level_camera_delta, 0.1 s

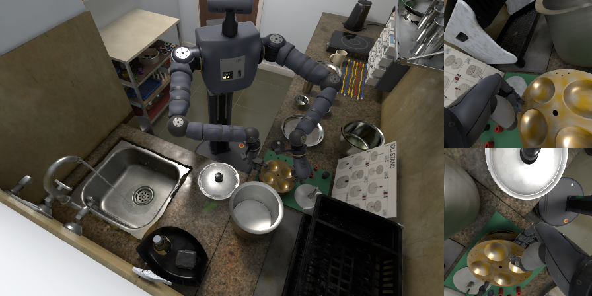R 218 941 553, 74 57 -35, -52 82 24, 18, tips 15 30 124, 21 63 125, 4 63 125, -12 63 122, -28 65 109. L 361 950 498, 0 100 0, -35 0 94, 0, tips 21 -44 80, 17 -47 124, 6 -44 75, -10 -40 66, -22 -39 60. Base. Camera 1028, 1 81 59, 100 -1 0

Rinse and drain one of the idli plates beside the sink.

R500500500500500500492t500505500i500495500m500495500r500494500l500495500 L500501500500500500500t500500500i500501500m500499499r500500500l500500500 B500500500
